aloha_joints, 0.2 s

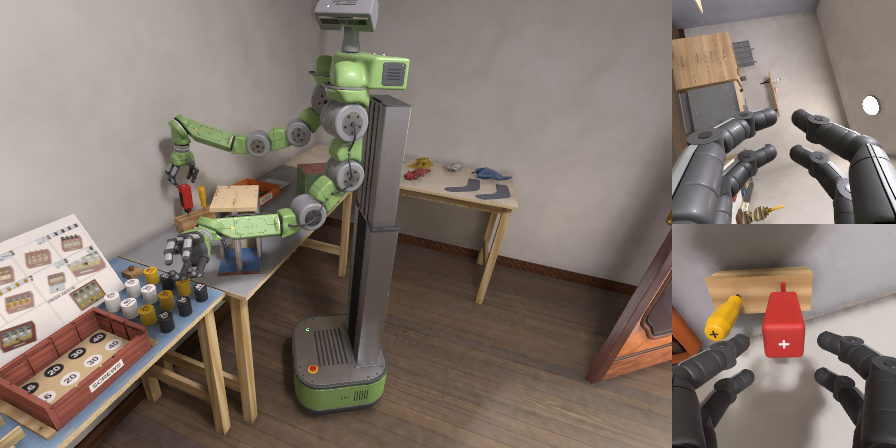R joints 5 38 22 47 129 121 91, 689 -288 1048, 15 -18 -97, 76 66 0, 58, tips 18 -37 146, 18 37 147, -18 36 147, -18 -37 147. L joints 16 -4 38 61 56 81 55, 505 561 1172, 8 97 21, 17 -22 96, 11, tips 18 14 147, 18 -14 146, -18 -14 147, -18 14 146. Torso joints 831. Base. Camera 299 1227 1620, -18 -87 -47, -98 17 5
[0.287, -0.070, 0.661, 1.069, 0.975, 1.411, 0.968, 0.09, 0.018, 0.014, 0.147, 0.018, -0.014, 0.146, -0.018, -0.014, 0.147, -0.018, 0.014, 0.146, 0.081, 0.667, 0.392, 0.826, 2.249, 2.119, 1.581, 0.46, 0.018, -0.037, 0.146, 0.018, 0.037, 0.147, -0.018, 0.036, 0.147, -0.018, -0.037, 0.147, 0.831, 0.000, 0.000, 0.000]

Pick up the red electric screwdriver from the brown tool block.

[0.287, -0.069, 0.661, 1.069, 0.975, 1.412, 0.968, 0.09, 0.018, 0.014, 0.146, 0.018, -0.014, 0.146, -0.018, -0.014, 0.146, -0.018, 0.014, 0.147, 0.070, 0.642, 0.350, 0.845, 2.281, 2.045, 1.638, 0.46, 0.018, -0.037, 0.146, 0.018, 0.037, 0.147, -0.018, 0.037, 0.147, -0.018, -0.036, 0.146, 0.831, 0.000, 0.000, 0.000]
